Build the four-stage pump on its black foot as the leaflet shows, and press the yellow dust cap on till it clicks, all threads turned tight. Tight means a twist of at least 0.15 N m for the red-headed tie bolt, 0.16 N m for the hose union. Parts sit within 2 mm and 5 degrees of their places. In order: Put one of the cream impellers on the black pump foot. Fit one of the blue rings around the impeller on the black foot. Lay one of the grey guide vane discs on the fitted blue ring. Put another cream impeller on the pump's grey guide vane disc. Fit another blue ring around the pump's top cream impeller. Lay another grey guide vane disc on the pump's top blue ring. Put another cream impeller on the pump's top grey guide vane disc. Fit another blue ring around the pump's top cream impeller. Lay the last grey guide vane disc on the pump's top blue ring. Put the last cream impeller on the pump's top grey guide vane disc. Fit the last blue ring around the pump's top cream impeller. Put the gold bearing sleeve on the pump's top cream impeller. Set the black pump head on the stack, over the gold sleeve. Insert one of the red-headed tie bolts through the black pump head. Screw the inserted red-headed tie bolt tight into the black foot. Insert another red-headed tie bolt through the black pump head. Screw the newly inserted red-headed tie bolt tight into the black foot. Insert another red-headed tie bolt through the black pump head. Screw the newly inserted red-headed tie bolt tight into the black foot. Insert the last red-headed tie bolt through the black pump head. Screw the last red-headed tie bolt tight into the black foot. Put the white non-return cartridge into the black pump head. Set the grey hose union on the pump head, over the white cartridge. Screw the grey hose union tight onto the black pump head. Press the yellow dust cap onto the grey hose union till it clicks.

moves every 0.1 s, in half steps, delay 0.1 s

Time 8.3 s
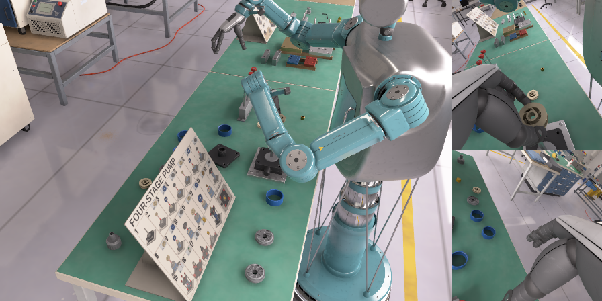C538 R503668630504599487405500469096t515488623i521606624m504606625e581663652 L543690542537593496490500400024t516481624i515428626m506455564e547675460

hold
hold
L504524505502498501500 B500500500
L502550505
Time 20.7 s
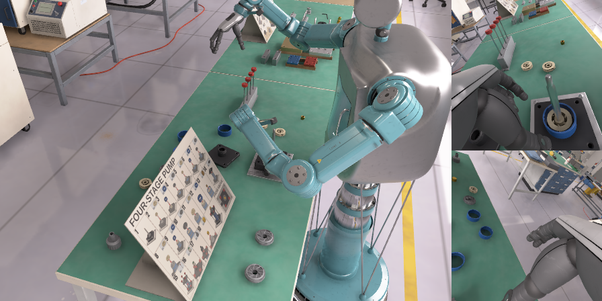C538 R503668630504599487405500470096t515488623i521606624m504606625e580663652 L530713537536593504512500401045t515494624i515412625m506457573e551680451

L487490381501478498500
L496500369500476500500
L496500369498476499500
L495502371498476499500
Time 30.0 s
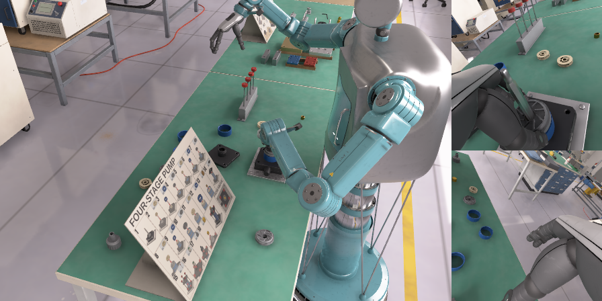C538 R503668630504599487405500470096t515488623i521606624m504606625e580663652 L543726542531593518549501413034t514488624i515421625m506455563e564690444

hold
hold
hold
Ri499500500m500493500 Lt502483498
Ri497500500m500467494
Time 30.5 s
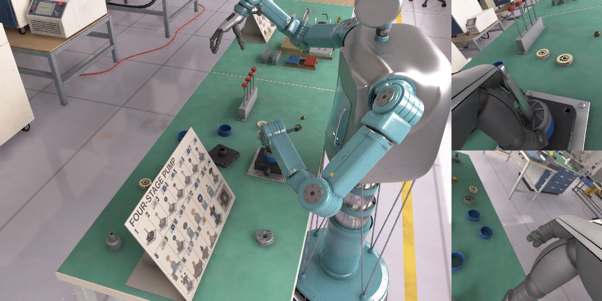C538 R503668630504599487405500470096t515488623i521606624m504605625e580663652 L543726542531593518549501413034t514488624i515421625m506455563e564691444

Ri495500500m501444473
Ri495500500m502448457
Rm502471460
hold
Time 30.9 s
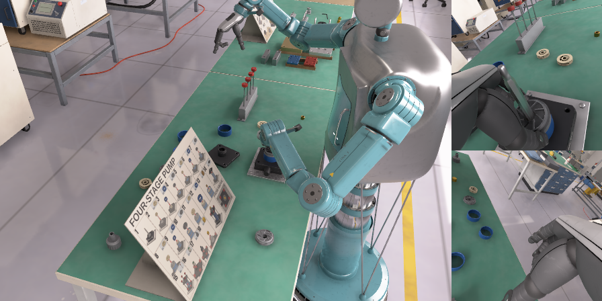C538 R503668630504599487405500470072t515488623i516605624m506545586e580663652 L543726542531593518549501413034t514488624i515421625m506455563e564691444

Rm500498491
Rm500499494
hold
hold
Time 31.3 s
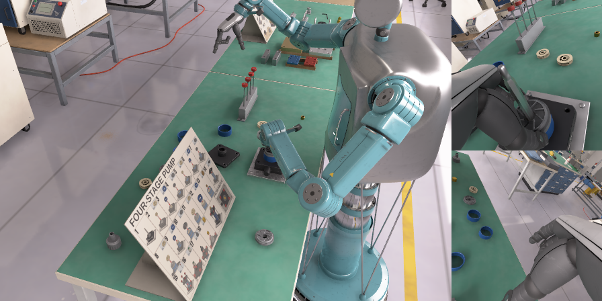C538 R503668630504599487405500470071t515488623i515605624m506543575e580663652 L543726542531593518549501413034t514488624i515421625m506455563e564691444

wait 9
Lt503483498
hold
hold
hold
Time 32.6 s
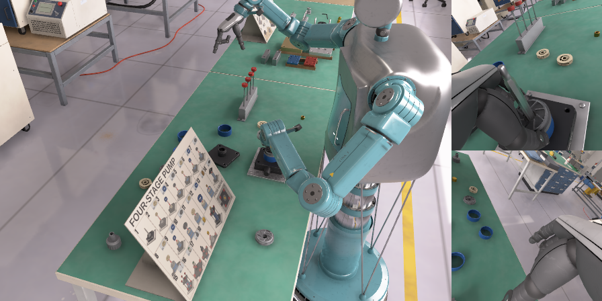C538 R503668630504599487405500470071t515488623i515605624m506543574e580663652 L543726542531593518549501413034t516488624i515421625m506455563e564691444

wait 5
Rt500503501i500492502 Lt500487499i501512499
Rt500508502i500486502 Lt500496500i500504500
Rt500511501i500484501 Lt500501500i500499500
Rt500511501i500488500 Lt500501500i500499500
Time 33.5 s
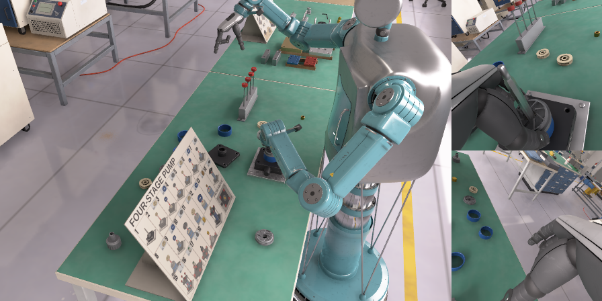C538 R503668630504599487405500470061t515493624i515595626m506543574e580663652 L543726542531593518549501413036t516488624i514420626m506455563e564691444

Rt500510500i500490500 Lt500502500i500498500
Rt500510500i500495500 Lt500502500i500498500
Rt500510500i500495500 L500498500t500506500i500494500m500500502
R503502499500498500500t500506500i500501500 L498492499t500504500m500501505
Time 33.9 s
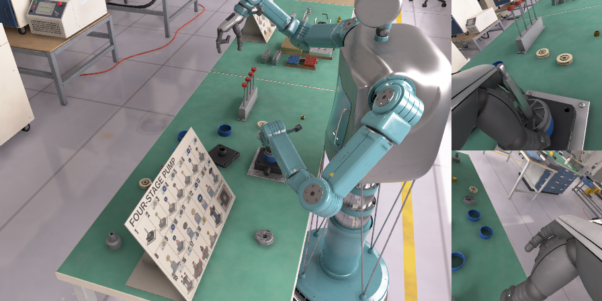C538 R503668630504599487405500470042t515506625i515583626m506543574e580663652 L543727542531593518549501413039t516491624i514418626m506455563e564691444

R514516489498482499500t500508500i500489499m500500499 L491480495m500502507
R529534479497464496500t500499500i500498500m500501500 L480466490m500501507
R545552469497446494500t500502500 L464444479i501499500m500500506
R556562461495434493500t500501499m500500501 L447426468
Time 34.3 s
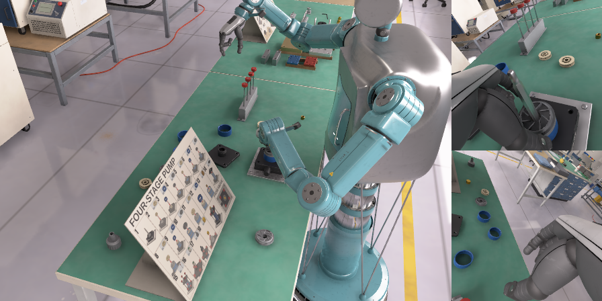C538 R508673627508599487412501453034t515511625i515578625m506544574e583666652 L540721540531593518549501413044t516494624i514413626m506457571e561687443

R560566459495428493500 L441420454500498500500
R558568458495426493500t500501500 L443426437499492502500m500500501
R559568456495426493500e505512496 L452436414496486503500
R561568457496428491500e504498505 L459448396495480504500
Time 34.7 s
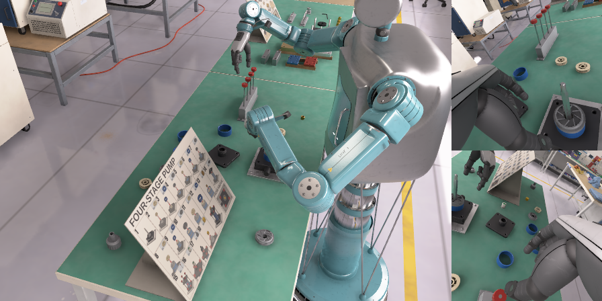C538 R521687618519598490449501414034t515513624i515580626m506543575e585670650 L528705529529594519553501415045t516494624i515412626m506457574e558678434

R562566458497428492500e498496504 L461454388495478506500
R561566457497428492500e489494499 L462456386495478506500
R559568456500428491500e484498492 L461456388495478504500
R561568457502428492500e480502487 L461456388494478503500
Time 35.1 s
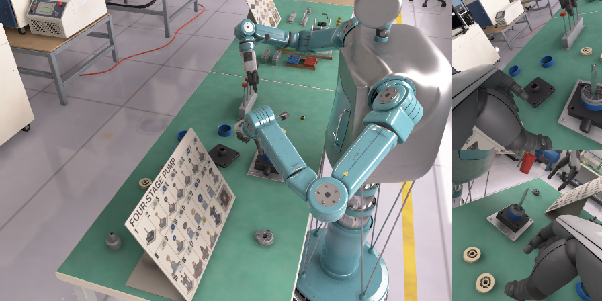C538 R534702609527596501500501400034t515513625i515580626m506543575e583670650 L519694505521596520566501425045t516494624i515412626m506457574e565668418

R561566455502428492500e474502484 L461456388493478505500
R561566455503430490500e469500482 L461454388493478505500
R563566456503430490500e465500477 L462454386494478503500
R561564457502430492500e463504472 L461454388494478503500
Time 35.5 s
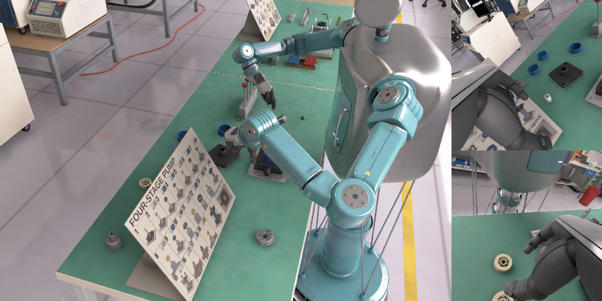C538 R548716600528594519552502414034t515513625i515580626m506543575e577670646 L511685480515597519578500437045t516494624i515412626m506457574e573658407

R550554465503444495500e470510471 L461456388493476505500
R538538475502460496500e478510477 L461456388491476504500
R520520488501478498500 L461454388492478503500
L463456393494478503500
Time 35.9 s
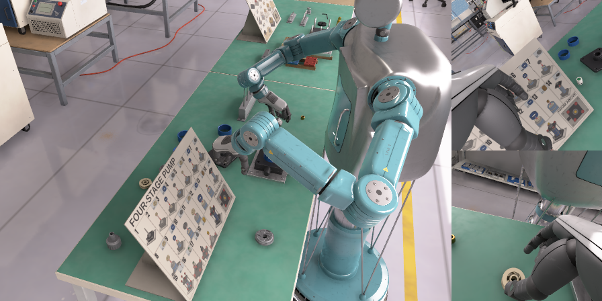C538 R557726594522593530580500440034t515513625i515580626m506543575e572672641 L502675456509598516587500451045t516494624i515412626m506457574e578651403

R500500500 L469464412494482503500
L479476437495488502500
L488488467496494503500
hold
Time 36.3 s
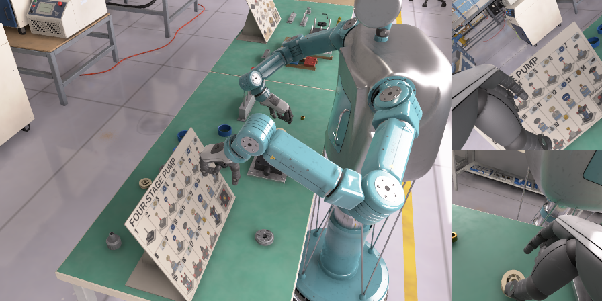C538 R557727594522593530580500441034t515513625i515580626m506543575e572672641 L496668438506599514592500462045t516494624i515412626m506457574e578648402

L500500500
hold
R500506500
R498536499
